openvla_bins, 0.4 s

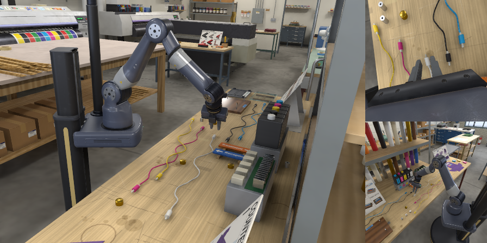R 154 23 1382, 12 64 76, 94 16 -29, 24. Base. Camera 585, 4 -93 -37

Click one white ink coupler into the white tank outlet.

124 150 135 128 126 126 55 128 128 128
